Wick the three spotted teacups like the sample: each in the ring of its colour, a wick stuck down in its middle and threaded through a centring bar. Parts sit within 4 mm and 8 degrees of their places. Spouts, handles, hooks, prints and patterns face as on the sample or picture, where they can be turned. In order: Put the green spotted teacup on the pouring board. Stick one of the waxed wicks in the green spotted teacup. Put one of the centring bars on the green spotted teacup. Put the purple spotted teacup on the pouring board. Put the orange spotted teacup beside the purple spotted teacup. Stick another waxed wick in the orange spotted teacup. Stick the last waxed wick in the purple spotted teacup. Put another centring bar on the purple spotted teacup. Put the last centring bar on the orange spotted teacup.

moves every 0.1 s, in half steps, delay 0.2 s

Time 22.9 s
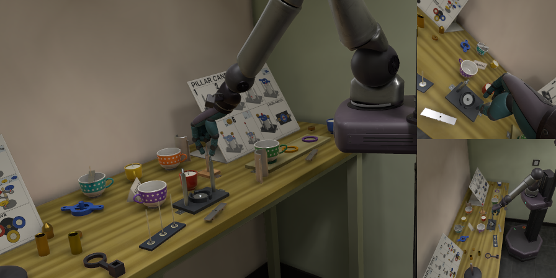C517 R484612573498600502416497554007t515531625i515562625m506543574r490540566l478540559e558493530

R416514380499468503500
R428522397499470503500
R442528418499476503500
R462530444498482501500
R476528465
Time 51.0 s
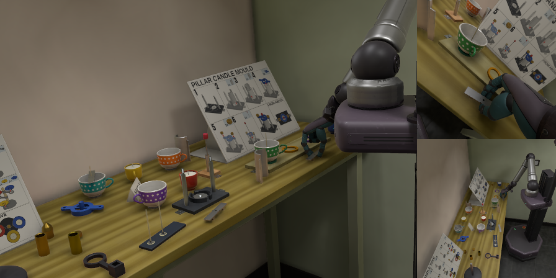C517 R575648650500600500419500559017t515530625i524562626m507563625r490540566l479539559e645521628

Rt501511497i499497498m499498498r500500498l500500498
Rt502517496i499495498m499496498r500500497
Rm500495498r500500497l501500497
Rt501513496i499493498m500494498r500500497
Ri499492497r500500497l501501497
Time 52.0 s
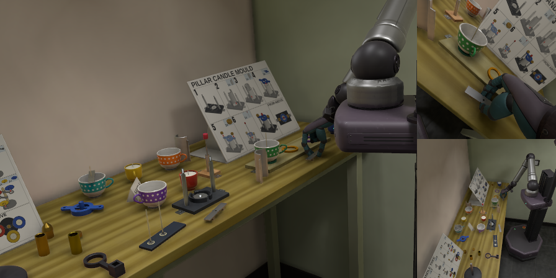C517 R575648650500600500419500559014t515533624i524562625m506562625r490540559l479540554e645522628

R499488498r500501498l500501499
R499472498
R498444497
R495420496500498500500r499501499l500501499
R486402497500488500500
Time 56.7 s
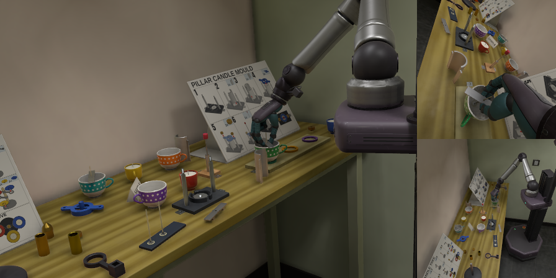C517 R534631642500600500402500480014t514532624i523561625m507561625r490543556l478542551e622517637

hold
R502498496
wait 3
Rt501510498i500495499m499495499
Rt500503499i500498499m500498499
Rt500499500i500501500m500501500
Rt500497500i499503500m500503500
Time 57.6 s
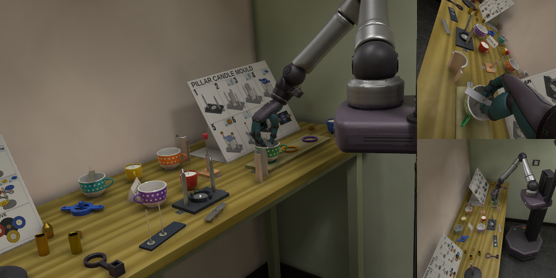C517 R534631641500600500402500480014t514532624i523561625m506562625r490543556l478542551e622517637

Rt500496500i500505500m500505500
Rt501494500i500506500m500506500r500498503l500499504
Rt501496500i501504500m500504500r500497504l500499503
Rr500498506l501498506
Rl501500503
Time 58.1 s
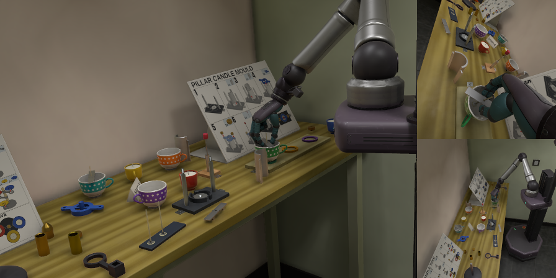C517 R534631641500600500402500480025t514527624i523567625m506567625r490542557l478541552e622517637

Rl500500503
Rr500500502l500500502
Rr500500502
Rr500500502
Rr500500502l501500501
hold
Rl501499501
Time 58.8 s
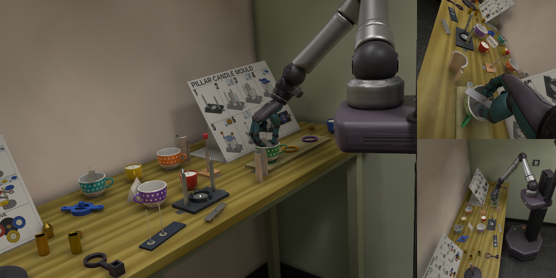C517 R534631641500600500402500480029t515525624i524569625m506569625r490540565l479540559e622517637

R502488499
R502476499
R502454499
R501440497
R501442497
R501454497
R499472498
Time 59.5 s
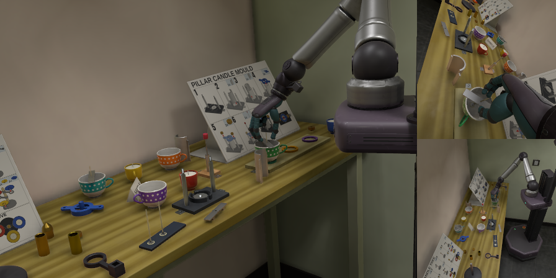C517 R534625641500600500402500480029t515525624i524569625m506569625r490540566l479539560e623514634

hold
R500494500
hold
hold
R501488497t500493500i500507500m500507500
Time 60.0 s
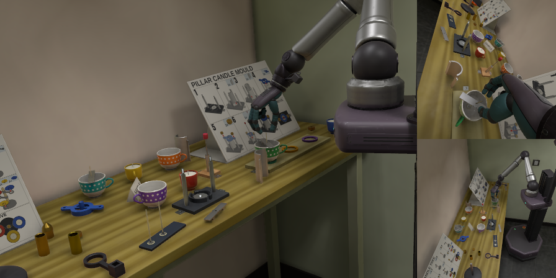C517 R534620641500600500402500480029t515525624i524569625m506569625r490540566l479539560e624510631

R496474493500502500500t500482500i500518500m500518500
R479458483500512500500t500471500i500529500m500527501
R460448469500524500500t501473499i500527499m500529500
R437448453500538500500t500481498i500516499
R422454442500546500500
R412466434500550500500t500496499i500503499
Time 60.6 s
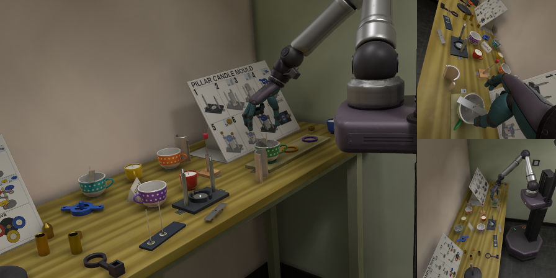C517 R532615640500600500401500485085t515497625i524598625m506597626r490540566l479539560e622505628

R408476432500550500500m500501500
R413484436501548502500i500502500
R419488441501544502500
R427490446501540502500
R433492451501536502500
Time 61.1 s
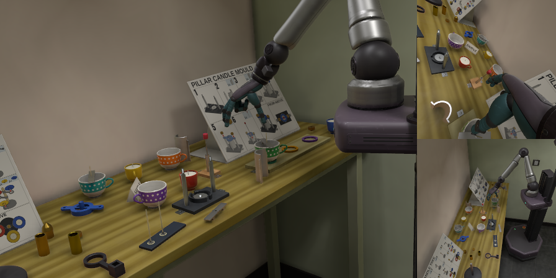C517 R515608628501600499401501516096t515488623i524606624m507606625r490540566l479539560e598489614

R438494455503532501500
R442494457503530501500
R446494459503530501500
R447496461501528502500
R448496463500528500500
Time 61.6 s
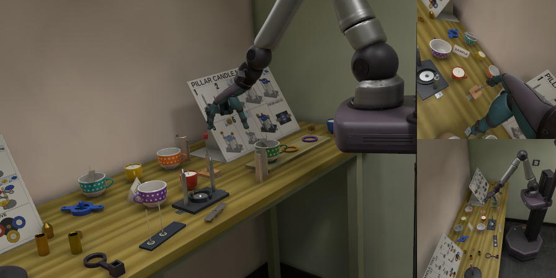C517 R502608619501600500408501540096t515488623i524606624m507606625r490540566l479539560e575483594

R448498463500528500500
R448498463502528499500
R447498461503528501500
R447496461503528501500
R439498457501530502500
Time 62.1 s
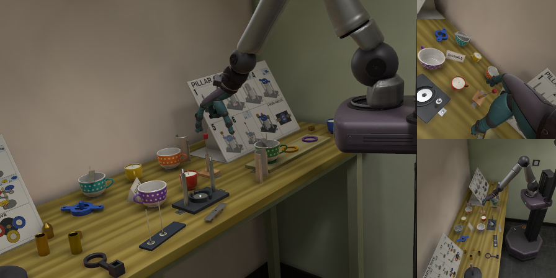C517 R492608612501600499418501557096t515488623i524606624m507606625r490540566l479539560e559484571

R426498448501538502500
R414500440501544502500
R403500433503548501500
R401502429504550502500
R401508429504552502500
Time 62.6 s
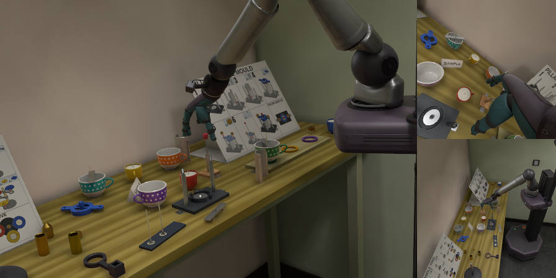C517 R479609604501600498433502574096t515488623i524606624m507606625r490540566l479539560e545499537

R405516431503552501500
R408526432501552502500
R413538436500552500500
R417550438500552500500
R429560449500548500500
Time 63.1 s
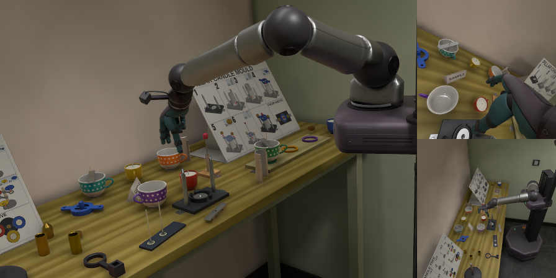C517 R459611590500600500462500592096t515488623i524606624m507606625r490540566l479539560e537532511

R447564461500538500500
R465560473501526502500
R482548484
R492536491498508501500
R498524497
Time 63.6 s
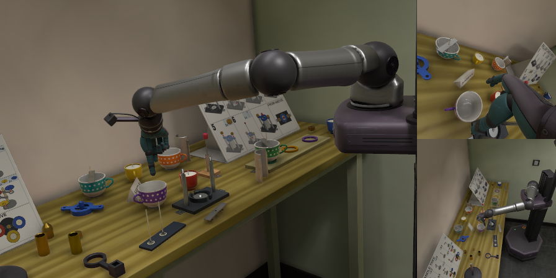C517 R445622581501600500490500599096t515488623i524606624m507606625r490540566l479539560e529552514

R500516500
R501510502500500500500
Re502512499
hold
hold
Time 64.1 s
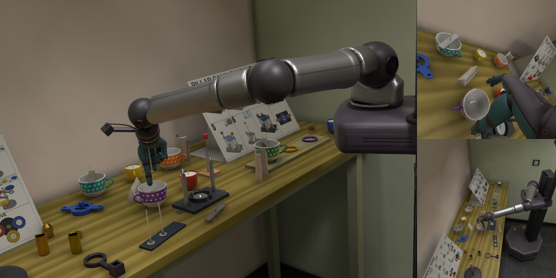C517 R444627579500600500493500600096t515488623i524606624m507606625r490540566l479539560e528556516

hold
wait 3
R503498505
hold
hold
hold
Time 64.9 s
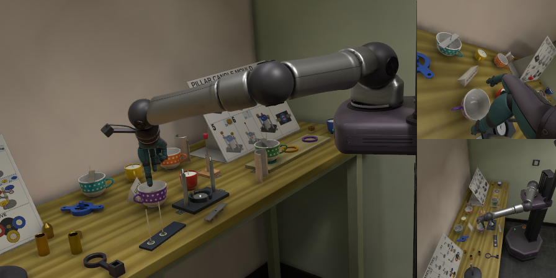C517 R444627580500600500493500600096t515488623i524606624m507606625r490540566l479539560e528557515

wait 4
R503508501500506500500
R504518502500510500500
R504536502500512500500
R503548501500510500500
R503548501
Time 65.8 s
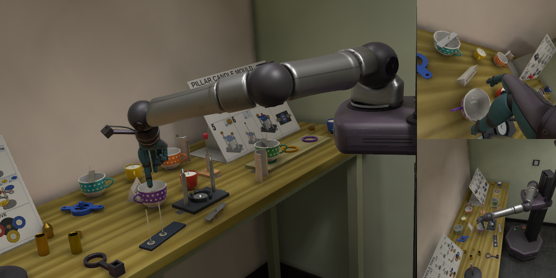C517 R444629580500600500496500600096t515488623i524606624m507606625r490540566l479539560e527558516

R503540501
R503528501
R503516501
R503508501
hold
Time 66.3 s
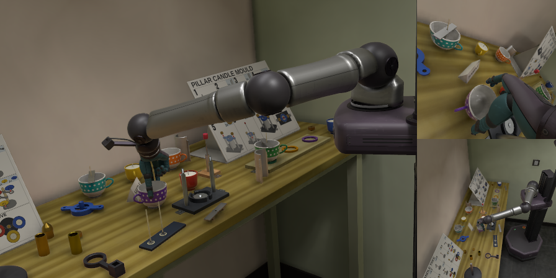C517 R444637580501600500500500600096t515488623i524606624m507606625r490540566l479539560e526563518

hold
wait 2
Rt500510501i500492501m500495500
hold
Rt500509501i500493501m500495500
Rt500507500i500495500m500495500
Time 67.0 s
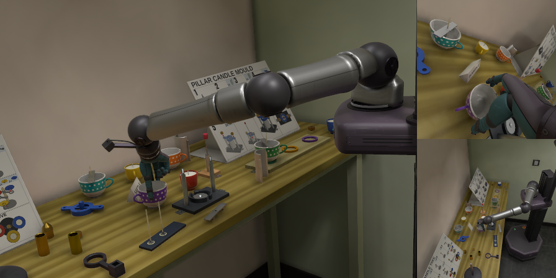C517 R444638580501600500500500600096t515491623i524603625m506605625r490540566l479539560e526564518

Rt500507500i500495500m500495500
Rt500506500i500496500m500495500
Rt500501500i500501500m500495500
Rm500495500
Rm500495500
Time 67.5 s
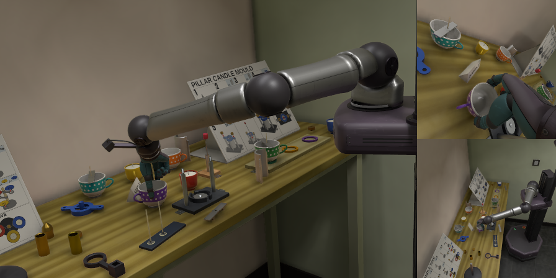C517 R444638580501600500500500600077t515503624i524594625m506596625r490540566l479539560e526564518

Rt500505500i500498500m500499500
Rt500514501i499494501m500496500r500500498l500501498
Rt500522500i499490501m500492500r500500497l500500497
Rt501523499i499489501m500489499r500500497l501500497
Ri499488501r500500497l501501497
Rr500500497l501501497
Rr500500497
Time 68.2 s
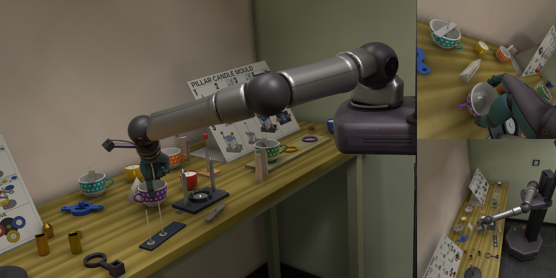C517 R444638580501600500500500600074t515505624i524594625m506593625r490540563l479539557e526564518

Rr500501497l500500498
hold
Rr500501497l500500498
R503494501
R503480501
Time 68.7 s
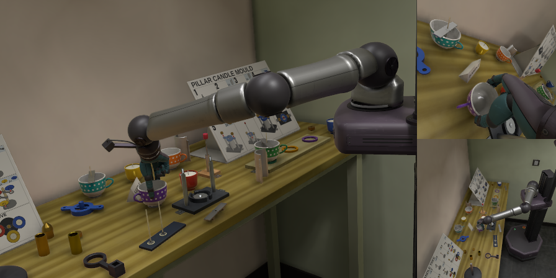C517 R444638580501600500500500600073t515505624i524594625m506593625r490541559l479540553e526564518

R504460502r500501499l500501499
R504430502e503470493
R506402505500496500500
R511376509498484501500r499501499l500501499
R520362515498470501500
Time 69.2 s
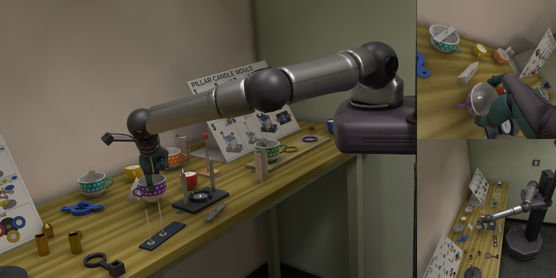C517 R444632580501600500500500600073t515505625i524594625m506593625r490542556l478541551e526561517

R532354526500460500500
R551362540500452500500e551380475
R571384558501448502500
R591412574500446500500
R607444587500446500500
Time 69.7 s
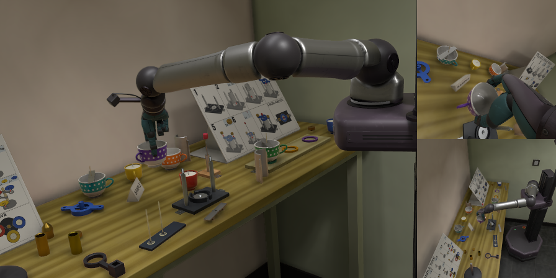C517 R449606584500600500478500597073t515505625i524594625m506593625r490543556l478542551e532542512

R617472594502446499500
R624490597502446499500
R625498599502446499500
R627500598502446499500
R618500592501448502500e582348706
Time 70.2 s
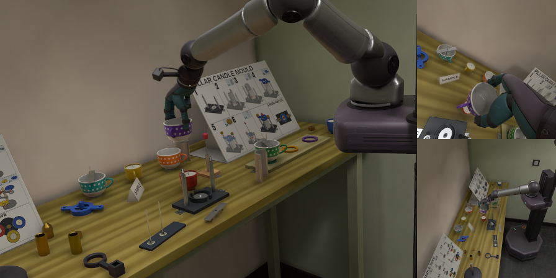C517 R469597601500600499445501583073t515505625i524594625m506593625r490543556l478542551e542514519

R601496577501454502500e585382693
R582492563501462502500e584416670
R569492555503468501500
R564494551503472501500
R561494551503472501500
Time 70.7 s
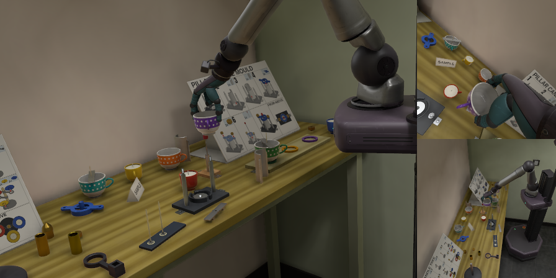C517 R490598617500600499422501563073t515505624i524594625m506593625r490543556l478542551e557486554

R563494549501472502500
R561494551501472502500
R566494554500472500500
R578494565500466500500
R593496577500458500500e554500562
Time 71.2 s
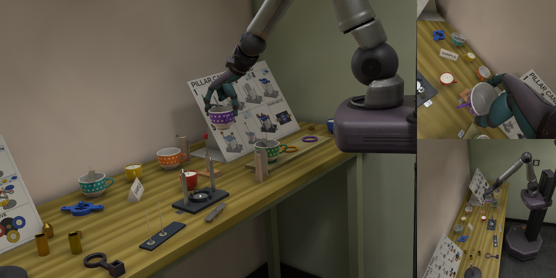C517 R501597626500600500412500547073t515505625i524594625m506593625r490543556l478542551e572480578

R607498587499452503500e546506561
R616498596499448503500
R620498598499446503500
R622498598500446500500
R624498597500446500500
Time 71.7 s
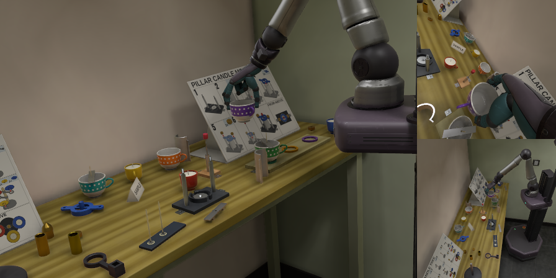C517 R520597641500600500402500520073t515505625i524594625m506593625r490543556l478542551e582480591

R625500599500446500500
R627500598500446500500
R625500599500446500500
R624498597500446500500
R623498595499446498500
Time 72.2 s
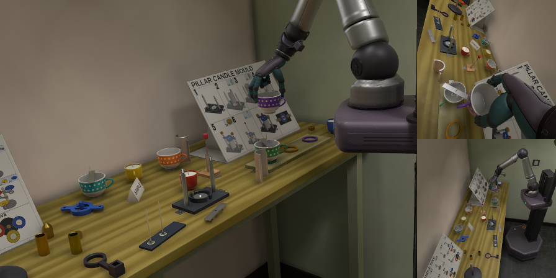C517 R543597660500600500401500483073t515505625i524594625m506593625r490543556l478542551e586485605

R623498595499446498500
R622502594499446498500
R614520589500446500500
R602540578500448500500
R575562558500456500500
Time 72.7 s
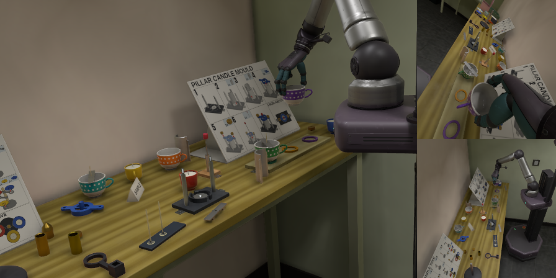C517 R567597679500600500414500449073t515505624i524594625m506593625r490543556l478542551e592496622

R549570537500464500500e503576561
R526564516500476500500t500521499m500489500r500501500
R513552505
R506536501
R504524499
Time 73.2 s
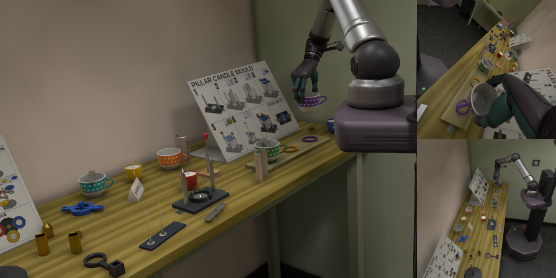C517 R579609689499600500430499429073t515505625i524594625m506593625r490543556l478542550e596511636

R502514499
R501508497
R501504497
hold
hold
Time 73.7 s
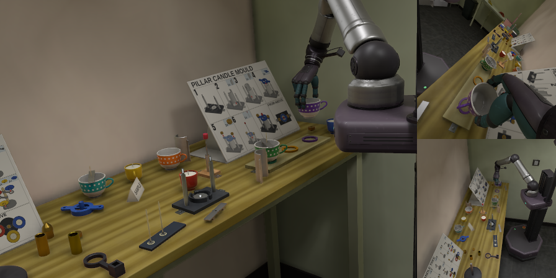C517 R579613689500600500431500428073t515505625i524594625m506593626r490543556l478542550e595514638

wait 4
R501496494
hold
hold
R499498496
hold
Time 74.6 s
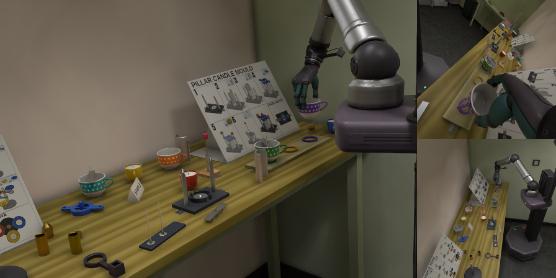C517 R579613689500600500431500428073t515505625i524594625m506593626r490543556l478542550e595514638

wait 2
R501502497
R501510497
R499526496
R499544496500502500500
R498562494
R498576494
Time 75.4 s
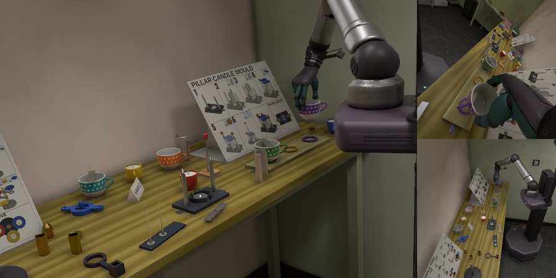C517 R579615689500600500431500428073t515505625i524594625m506593626r490543556l478542550e595515639

R499576496500502500500
R499566496
R501550497
R501536497
R501528497
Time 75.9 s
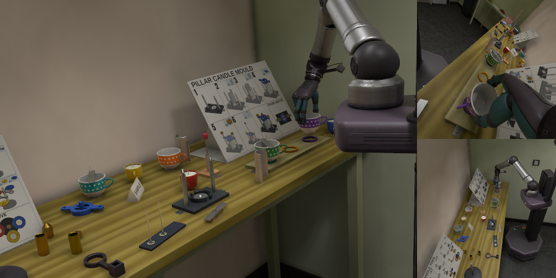C517 R579628688500600499430499429073t515505625i524594625m506593626r490543556l478542550e595522643

R501520497
R501514497
hold
hold
hold
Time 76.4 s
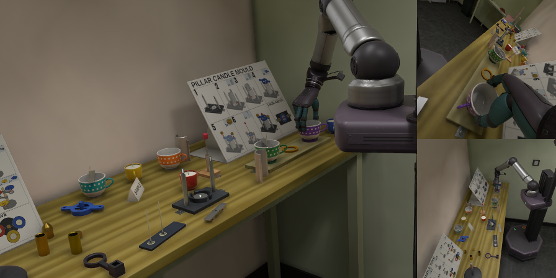C517 R579634688500600499430500429073t515505625i524594625m506593626r490543556l478542550e596526644

Rt501511500i500495501m500495500
R501498497t501500500i500499500m500499500
Rt500498500i500502500m500502500
Rt500496500i500504500m500504500
Rt500489500i500510499m500511500r500499502l500499501
Rt500485498i500509499m500511500r501496504l501498505
Rt500490498r500499505l500499504
Rr500499503l501498504
